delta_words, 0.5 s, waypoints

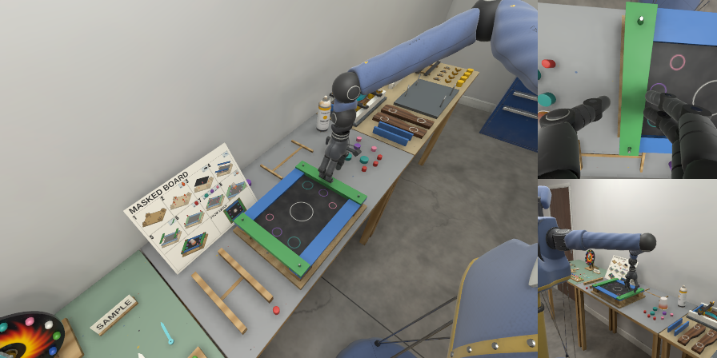R 211 763 712, -1 100 -1, -68 -1 -73, 56, tips 0 -39 176, 15 38 178, -15 39 178. Base. Camera 1773, -5 74 67, 100 7 0

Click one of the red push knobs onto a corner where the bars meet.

R right 132 down 4 away 88 cw 8 tipright 1 close 1t500500500i500500500m500501500 B500500500
